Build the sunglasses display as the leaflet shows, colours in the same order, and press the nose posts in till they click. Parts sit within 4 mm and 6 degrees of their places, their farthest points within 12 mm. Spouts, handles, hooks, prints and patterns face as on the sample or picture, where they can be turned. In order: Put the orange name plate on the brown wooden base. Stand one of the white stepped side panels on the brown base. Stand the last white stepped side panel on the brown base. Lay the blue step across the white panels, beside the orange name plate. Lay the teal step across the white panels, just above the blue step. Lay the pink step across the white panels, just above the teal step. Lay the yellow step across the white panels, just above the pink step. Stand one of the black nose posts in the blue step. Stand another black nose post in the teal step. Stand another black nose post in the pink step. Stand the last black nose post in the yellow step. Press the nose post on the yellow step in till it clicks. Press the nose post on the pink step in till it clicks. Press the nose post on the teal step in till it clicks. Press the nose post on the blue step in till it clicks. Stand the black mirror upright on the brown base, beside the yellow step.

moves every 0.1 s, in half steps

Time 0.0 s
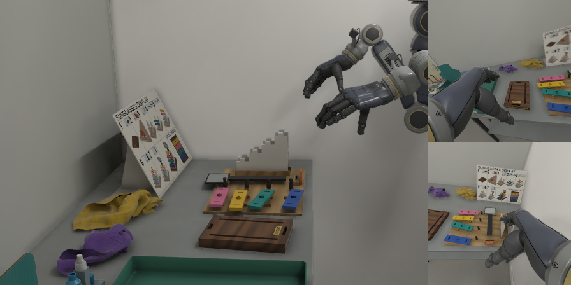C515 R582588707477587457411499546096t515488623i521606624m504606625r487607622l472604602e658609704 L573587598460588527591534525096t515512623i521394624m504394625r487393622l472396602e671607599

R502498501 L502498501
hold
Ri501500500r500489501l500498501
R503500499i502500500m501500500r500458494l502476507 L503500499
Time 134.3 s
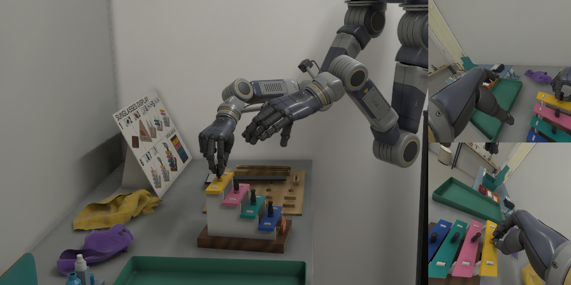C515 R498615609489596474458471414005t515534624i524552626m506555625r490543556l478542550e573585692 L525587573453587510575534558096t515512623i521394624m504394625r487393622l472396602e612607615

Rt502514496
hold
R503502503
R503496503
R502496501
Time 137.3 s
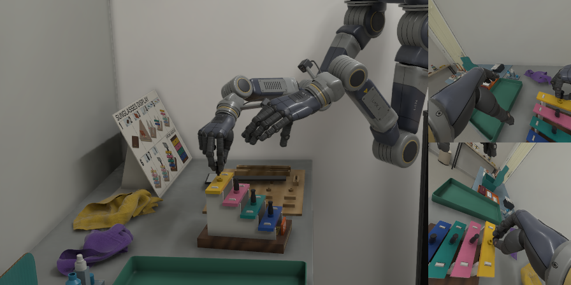C515 R497613609489596474458472414004t515534624i524552626m506555625r490543556l478542550e573585692 L525587572453587510575534558096t515512623i521394624m504394625r487393622l472396602e612607615

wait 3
R508500503499498502500
R511502504499496504500
R509506503
R502504501t501513496
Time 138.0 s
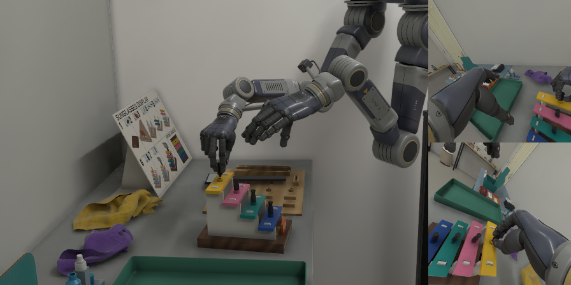C515 R499614609488596473459470413004t515534624i524552626m506555625r490543556l478542550e574586693 L525587572453587510575534558096t515512623i521394624m504394625r487393622l472396602e612607615

R498504499
R496504499
R500506500
R503506503
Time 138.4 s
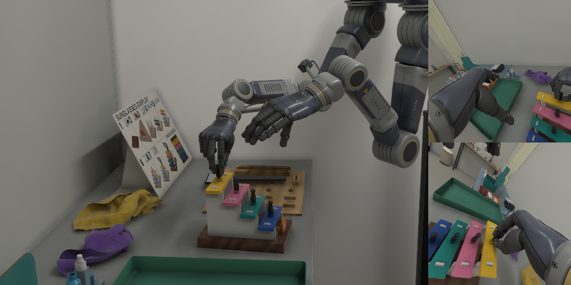C515 R498615609488596473460470413004t515534624i524552626m506555625r490543556l478542550e573586692 L525587572453587510575534558096t515512623i521394624m504394625r487393622l472396602e612607615

hold
R503506503500500500500
hold
hold
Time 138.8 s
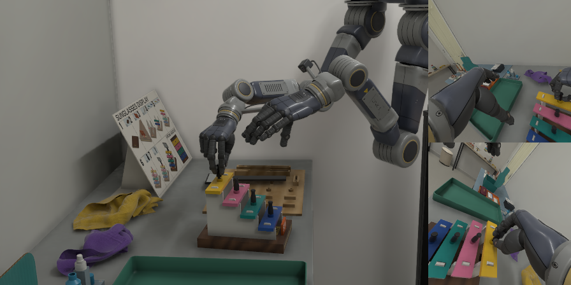C515 R498615609487595473460470414004t515534624i524552626m506555625r490543556l478542550e573586692 L525587573453587510575534558096t515512623i521394624m504394625r487393622l472396602e612607615

R503502503
R503498503
R501496504
Rt501511496i498493497m500495498
Rt501509497i498494497m500496498
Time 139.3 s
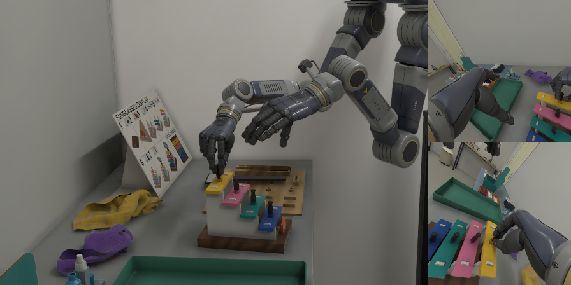C515 R498615609488596473460470413004t515534624i524551626m506555625r490543556l478542550e573586692 L525587572453587510575534558096t515512623i521394624m504394625r487393622l472396602e612607615

R501500503i498494498
R501504503t501510497m500497499
R501506503
R503508503
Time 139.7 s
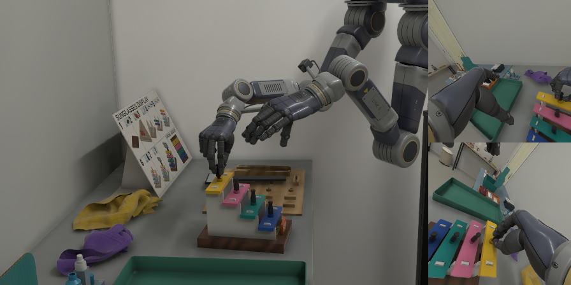C515 R497615609487595473460470414005t515533624i524552626m506555625r490543556l478542550e573586692 L525587573453587510575534558096t515512623i521394624m504394625r487393622l472396602e612607615

Rt501512496i498493497m500495498
Rt501513496i498492497
Rt501514496
hold
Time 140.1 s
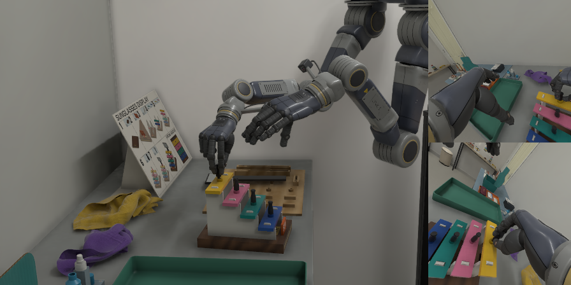C515 R497615609487595473460470414004t515534624i524551626m507555625r490543556l478542550e573586692 L525587573453587510575534558096t515512623i521394624m504394625r487393622l472396602e612607615

R503500503
R503496503
R501496503
Rt501509497i498494498m499496498
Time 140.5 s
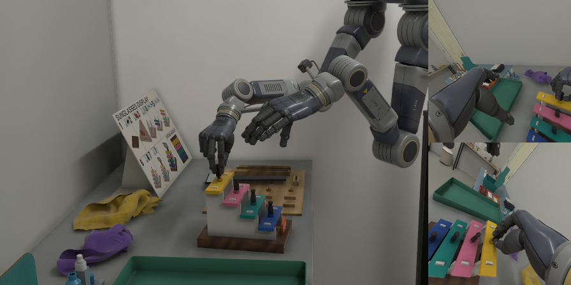C515 R497615609488596473460470413004t514534624i524551626m507555625r490543556l478542550e573586692 L525587572453587510575534558096t515512623i521394624m504394625r487393622l472396602e612607615

R502498505t502509497
R503500503
R503504503t502510497
R503508503
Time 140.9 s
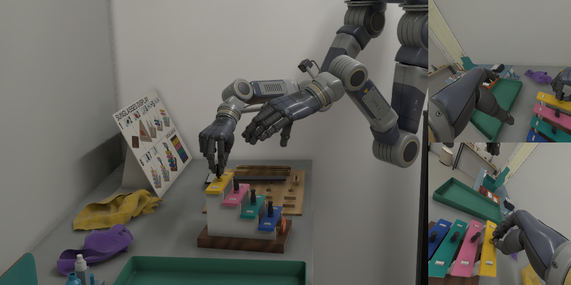C515 R497615609487595473460470414005t514533624i524551626m506555625r490543556l478542550e573586693 L525587573453587510575534558096t515512623i521394624m504394625r487393622l472396602e612607615

hold
Rt502512496i498493497m500495498
Rt502514496
Ri497493497m500494498
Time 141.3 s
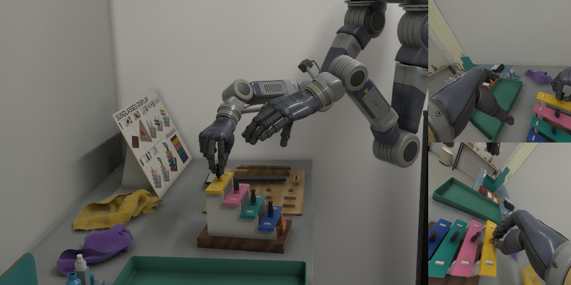C515 R497615609487595473460470414004t514534624i525551626m506555625r490543556l478542550e573586693 L525587573453587510575534558096t515512623i521394624m504394625r487393622l472396602e612607615

hold
R504500501i497492497m500494497
R504496501
R504496499
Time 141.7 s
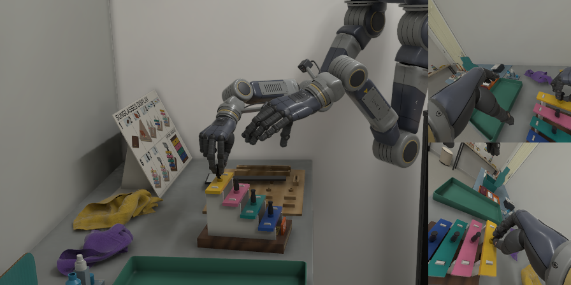C515 R498615609487595473460470414004t514534624i524551626m506555625r490543556l478542550e573586693 L525587572453587510575534558096t515512623i521394624m504394625r487393622l472396602e612607615

R507496498t502509497i499494497m500496498
R506498500i498495498
R503502503t502510497
R503504503i498495498
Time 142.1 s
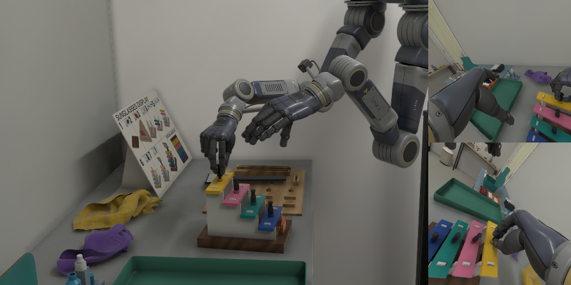C515 R498615609487595473460470413005t515533624i524552626m506555625r490543556l478542550e574586693 L525587572453587510575534558096t515512623i521394624m504394625r487393622l472396602e612607615

R501506503
R501506503
Rt502512496i498493497m500495498
Rt502513496i498492497m499494498
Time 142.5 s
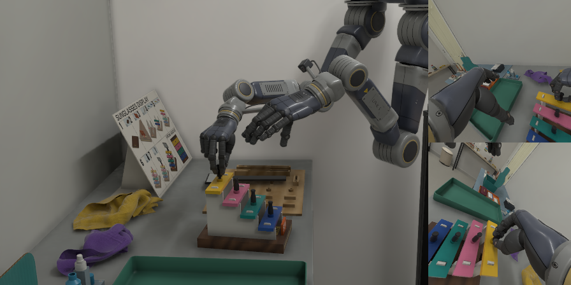C515 R498615609487595473460470414005t515534624i524551626m506555625r490543556l478542550e574586693 L525587573453587510575534558096t515512623i521394624m504394625r487393622l472396602e612607615

Rt502514496
hold
R504494501500500500500m500494497
R504484501
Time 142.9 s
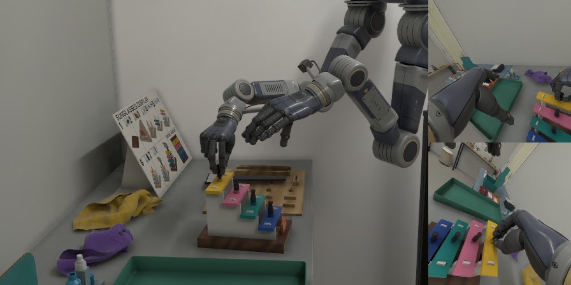C515 R498615609487595473460470414004t515534624i524551626m506555625r490543556l478542550e574586693 L525587573453587510575534558096t515512623i521394624m504394625r487393622l472396602e612607615

R502484501t502511496i497493497
R501490503t501509497i498494498m500496498
hold
hold
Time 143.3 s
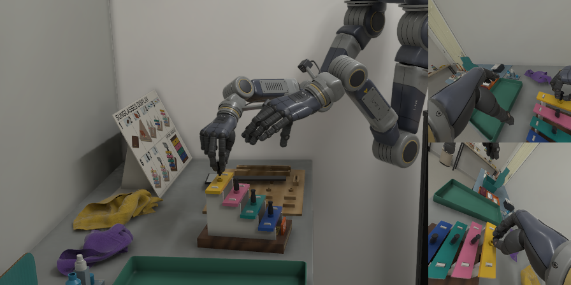C515 R498613609487595473460470414005t515534624i524551626m506555625r490543556l478542550e573586692 L525587572453587510575534558096t515512623i521394624m504394625r487393622l472396602e612607615

hold
hold
hold
R503500503504500499500
R503500503507500498500
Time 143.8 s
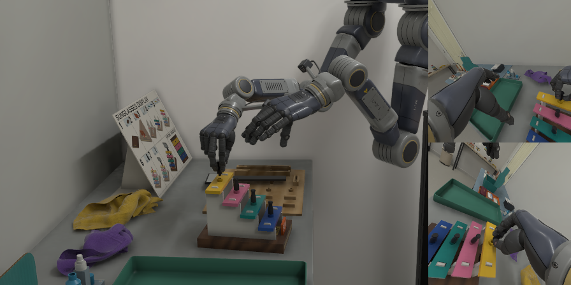C515 R498614609488596474460471413004t515534624i524551626m506555625r490543556l478542550e573586692 L525587572453587510575534558096t515512623i521394624m504394625r487393622l472396602e612607615

R505500504509502499500
R505502504509502499500
R502502501
R498504499
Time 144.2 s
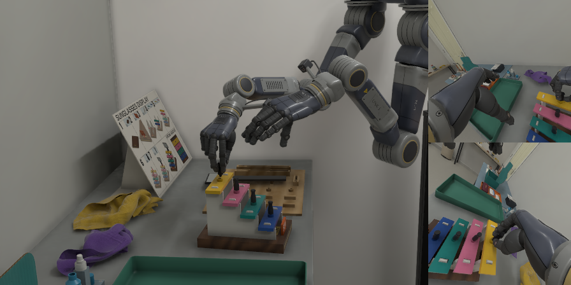C515 R499614609488597480458476412004t515534624i524551626m506555625r490543556l478542550e572584691 L525587572453587510575534558096t515512623i521394624m504394625r487393622l472396602e612607615

R498504499
R498504499
R501506503
R503506503
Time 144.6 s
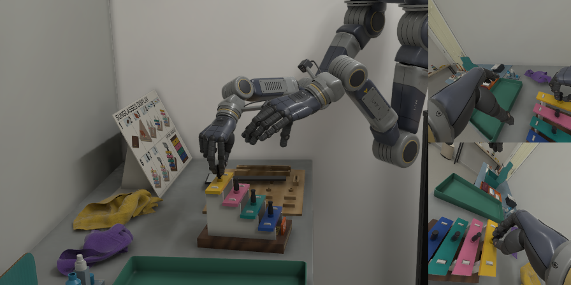C515 R498615609488597479459476412004t515534624i524551626m506555625r490543556l478542550e572584691 L525587572453587510575534558096t515512623i521394624m504394625r487393622l472396602e612607615

hold
R503506503t502512497i497493497m500495498
Rt502513496m500494498
Rt502514496i497492497
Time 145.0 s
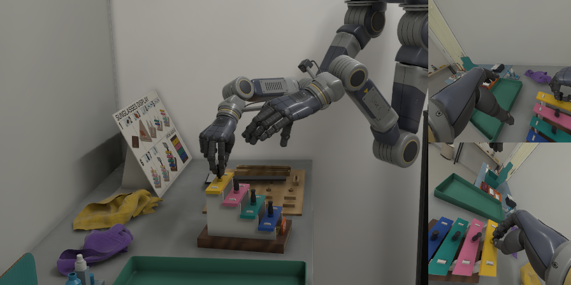C515 R498615609488597479459476412004t515534624i524551626m506555625r490543556l478542550e572584691 L525587573453587510575534558096t515512623i521394624m504394625r487393622l472396602e612607615

Ri498492497m500494497
R503502503
R503498503
R501496503
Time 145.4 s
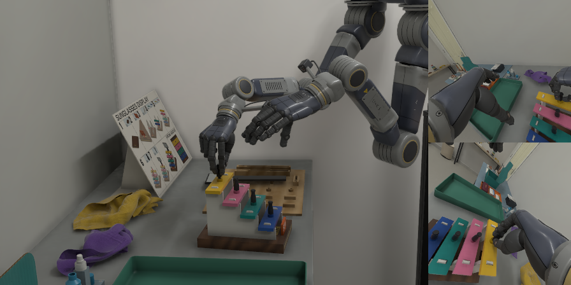C515 R498615609488597479458476412004t515534624i524551626m507555625r490543556l478542550e572584691 L525587572453587510575534558096t515512623i521394624m504394625r487393622l472396602e612607615

Rt502511496i498493497m499494498
R501498503t502509497i498494498m499495498
R501502503
R501504503i498495498
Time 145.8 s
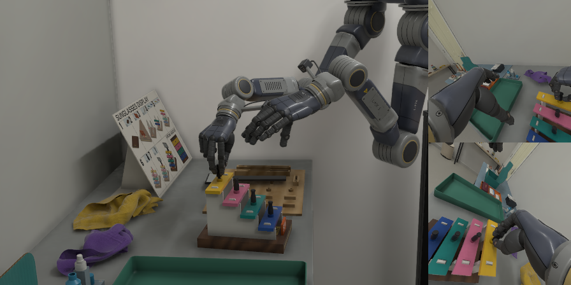C515 R498615609488597479459476412004t515534624i524551626m506555625r490543556l478542550e572584691 L525587572453587510575534558096t515512623i521394624m504394625r487393622l472396602e612607615

R503508503t501510497m500496498
Rt501511497i498494497m500495498
Rt501513496i498493497
Rt502514496i498492497m500494498
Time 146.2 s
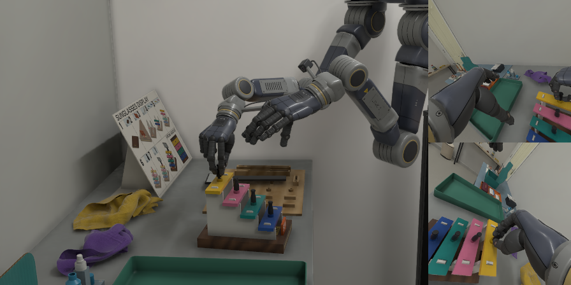C515 R498615609488597479459476412004t515534624i524551625m506555625r490543556l478542550e572584691 L525587573453587510575534558096t515512623i521394624m504394625r487393622l472396602e612607615

Rm500494497
hold
R501502503t501513496i497492497
R501498503
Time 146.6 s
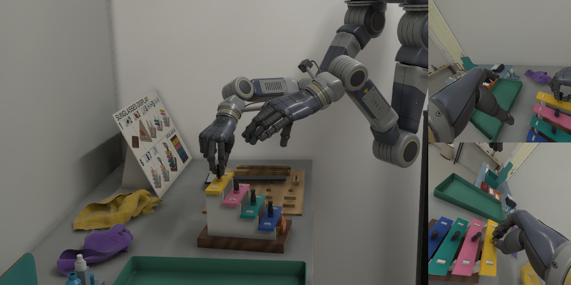C515 R498615609488597479459476412004t515534624i525551626m506555625r490543556l478542550e572584691 L525587573453587510575534558096t515512623i521394624m504394625r487393622l472396602e612607615

R501496503
R499496502
R499498502t501509498i498494498m500496499
R501502503t501509497
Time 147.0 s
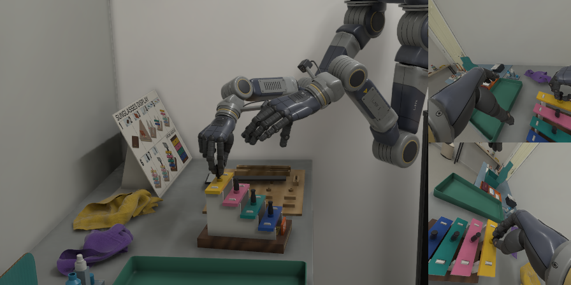C515 R497615609488597479458476412004t515534624i524551626m506555625r490543556l478542550e572583691 L525587572453587510575534558096t515512623i521394624m504394625r487393622l472396602e612607615

R501506503
R503508503
R503508503t501511496m499495497
Rt501512496i498493497m499494497
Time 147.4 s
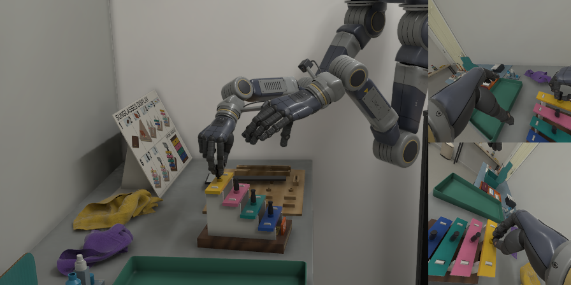C515 R497615609488597479458476412004t515534624i524551626m506555625r490543556l478542550e572583691 L525587573453587510575534558096t515512623i521394624m504394625r487393622l472396602e612607615

Rt501514496i497492497
hold
hold
R503502503t502513496
R503498503
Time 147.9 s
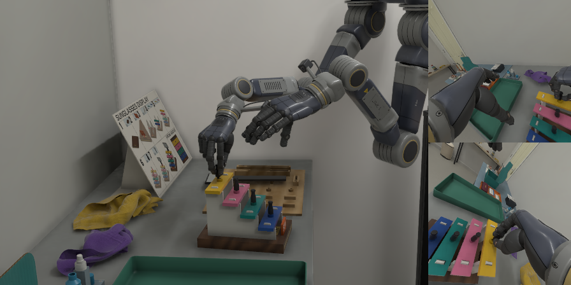C515 R497615609488597479459476412004t515534624i523551626m506555625r490543556l478542550e572583691 L525587573453587510575534558096t515512623i521394624m504394625r487393622l472396602e612607615

R505496504
R507496505
R505498504
R503502503
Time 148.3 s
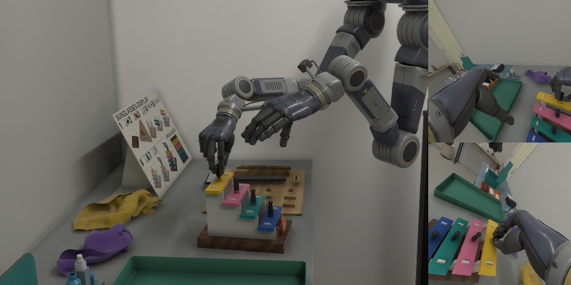C515 R498615609488597479458476412004t515534624i523551626m506555625r490543556l478542550e572584691 L525587572453587510575534558096t515512623i521394624m504394625r487393622l472396602e612607615

R503506503
R503508503
hold
hold
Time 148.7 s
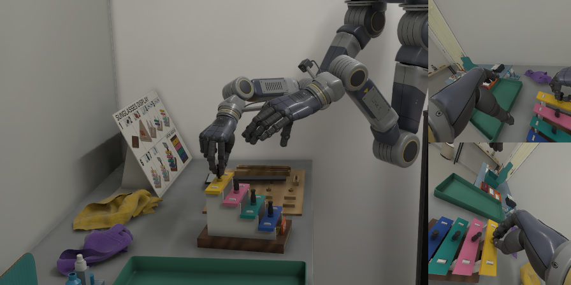C515 R498615609488597479459476412004t515534624i523551626m506555625r490543556l478542550e572584691 L525587573453587510575534558096t515512623i521394624m504394625r487393622l472396602e612607615

R501496503
R501486503500500500500
R500484500
hold
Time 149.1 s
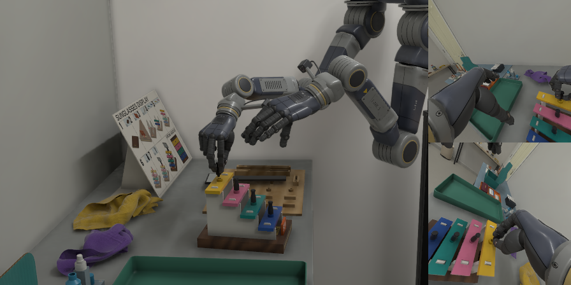C515 R498614609488597479458476412004t515534624i523551626m506555625r490543556l478542550e572584691 L525587572453587510575534558096t515512623i521394624m504394625r487393622l472396602e612607615

R503496503
hold
hold
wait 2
R504502501
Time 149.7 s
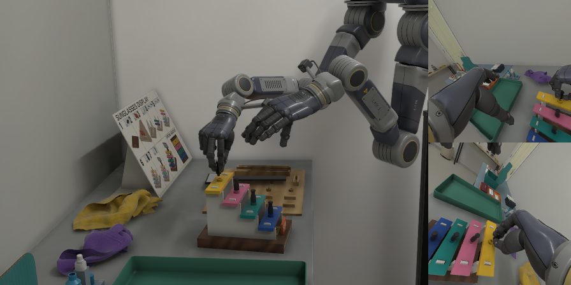C515 R498613609488597479459476412004t515534624i523551626m506555625r490543556l478542550e572584691 L525587572453587510575534558096t515512623i521394624m504394625r487393622l472396602e612607615

R506504502
R507506505
R503504503
hold
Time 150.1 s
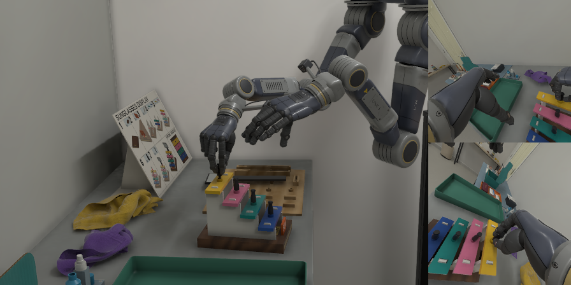C515 R498615609488597479459476412004t515534624i523551626m506555625r490543556l478542550e572584691 L525587572453587510575534558096t515512623i521394624m504394625r487393622l472396602e612607615

Rt501513496
hold
hold
R503498503
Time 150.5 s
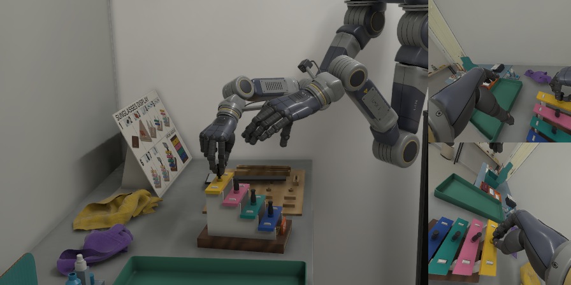C515 R498615609488597479459476412004t514534624i523551626m506555625r490543556l478542550e572584691 L525587572453587510575534558096t515512623i521394624m504394625r487393622l472396602e612607615

R503500503499500502500
R503502503
R503502503
R503504503
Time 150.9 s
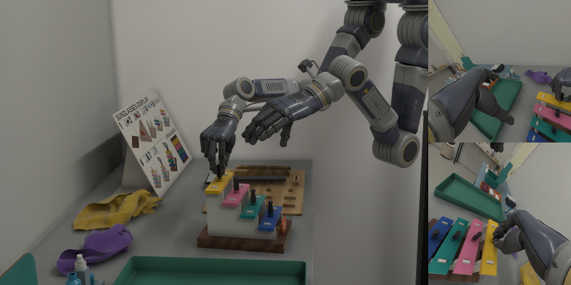C515 R498615609487597479459476412004t514534624i523551626m506555625r490543556l478542550e573585692 L525587572453587510575534558096t515512623i521394624m504394625r487393622l472396602e612607615

R503506503
hold
hold
hold
Rt500507498i499496499m500497499
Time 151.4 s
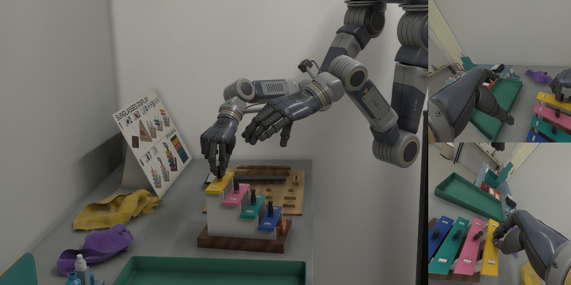C515 R498616609487597479459475412004t514534624i523551626m506555625r490543556l478542550e573585692 L525587572453587510575534558096t515512623i521394624m504394625r487393622l472396602e612607615

R502498501t501500500i500499500m500499500
Rt500498500i500501500m500501500
Rt500497500i500503500m500503500
Rt500497500i500505500m500505500
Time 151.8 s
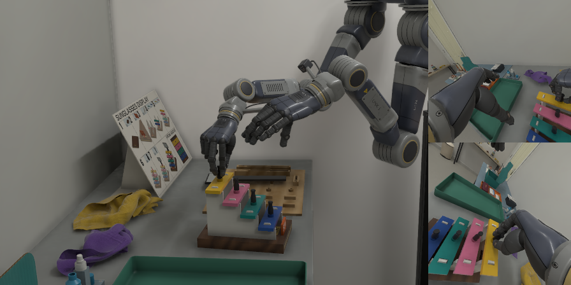C515 R498616609487597479459475412008t514531624i523551626m506556625r490543556l478542550e573585692 L525587572453587510575534558096t515512623i521394624m504394625r487393622l472396602e612607615

Rt501494500i500512500m500508500r500499502l500499501
Ri500518499r500497503l501498505
Rt501498500i500514498r500498506l500499504
Rt500502500i500506499r500499504l501498504
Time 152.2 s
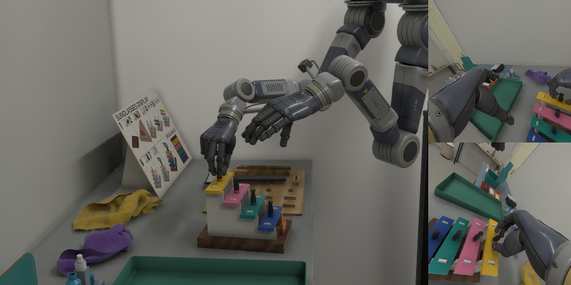C515 R498616609487597479459476412024t515526624i523565625m506564625r490540559l478540554e573585692 L525587572453587510575534558096t515512623i521394624m504394625r487393622l472396602e612607615

Rt500503500i501499500r500500503l500499504
Rr500500502l501499504
Rm501501500r500500502
R503486503r500500502
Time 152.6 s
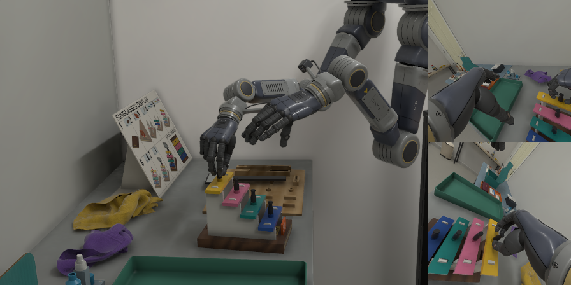C515 R498616609487597479459476412021t515529624i524565625m506564625r490540563l479539558e573585692 L525587572453587510575534558096t515512623i521394624m504394625r487393622l472396602e612607615

R503466503r500500502l500500501
R501454503r500500502
R501454503r500500502
R501464503
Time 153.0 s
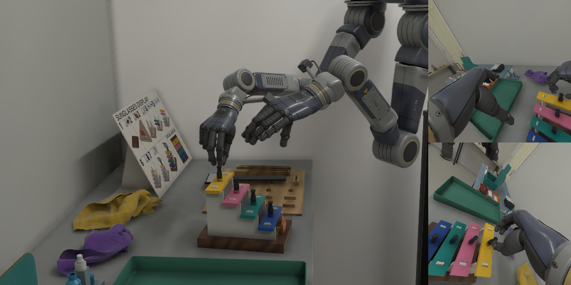C515 R498608609487597479459475412021t515529624i524564625m507565625r490540565l478539559e572584691 L525587572453587510575534558096t515512623i521394624m504394625r487393622l472396602e612607615

R501482503
hold
hold
Ri500501500
Rt515505500i501511502m500505502r500500502
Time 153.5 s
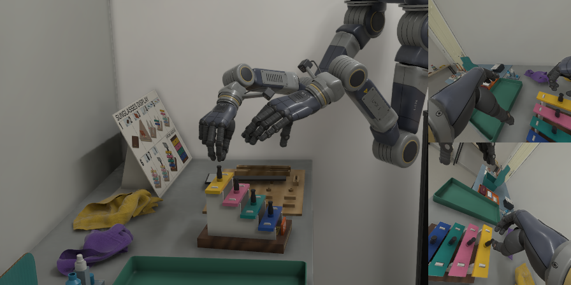C515 R498606609487597479459476412021t515529624i524565625m507565625r490540566l478539559e571583691 L525587572453587510575534558096t515512623i521394624m504394625r487393622l472396602e612607615

Rt538523492i503539498m500522505r500498515l501498505
Rt549541477i503562485m499556500r496523547l497507529
Rt537555462i501564472m498577480r492574548l487542544
Rt506557455i499538478m498564473r492605515l479578525
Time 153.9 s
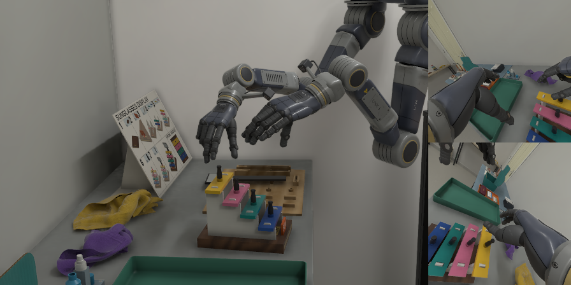C515 R498606609487597479459476412041t565564606i527623614m506617627r487560612l477545588e571583691 L525587572453587510575534558096t515512623i521394624m504394625r487393622l472396602e612607615

Rt490539469i499517487l483576498
Rt490520483i500506494m499508493r500530486l494538490
Rt495503497i497493507m499492507r501503496l499511492
Rt498487509i491463524m499453522r502474515l500493505
